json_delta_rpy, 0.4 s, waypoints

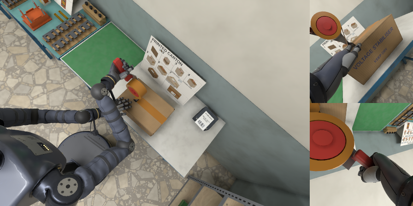R 650 -94 1215, 90 -41 16, 40 62 -67, 0, tips 21 57 110, 21 38 77, 5 34 74, -9 29 71, -19 32 83. L 452 -122 937, 36 -21 -91, -78 47 -41, 32, tips 55 -104 74, 28 -145 93, 4 -155 99, -18 -147 96, -40 -124 85. Base. Camera 314 -335 1969, 30 6 -95, 56 -82 13

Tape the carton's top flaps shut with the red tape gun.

{"right": {"position": {"x": 8.3, "y": 60.3, "z": -9.3}, "rotation": {"roll": -1.3, "pitch": 0.3, "yaw": -0.1}, "thumb": {"thumb_x": 5.6, "thumb_y": 16.6, "thumb_z": -11.5}, "index": {"index_x": -1.6, "index_y": -4.9, "index_z": -2.1}, "middle": {"middle_x": 0.0, "middle_y": 1.0, "middle_z": -0.5}, "ring": {"ring_x": 0.2, "ring_y": -0.5, "ring_z": -0.8}, "little": {"little_x": 2.7, "little_y": -1.5, "little_z": -2.1}}, "left": {"position": {"x": 0.5, "y": 0.4, "z": -5.5}, "rotation": {"roll": 0.7, "pitch": 1.3, "yaw": -0.3}, "grip": 0.28, "thumb": {"thumb_x": -0.5, "thumb_y": 0.0, "thumb_z": 0.4}, "index": {"index_x": -1.6, "index_y": 1.3, "index_z": 3.6}, "middle": {"middle_x": 1.0, "middle_y": 7.0, "middle_z": 8.0}, "ring": {"ring_x": 1.1, "ring_y": 4.5, "ring_z": 5.3}, "little": {"little_x": 0.1, "little_y": 0.7, "little_z": 1.2}}}
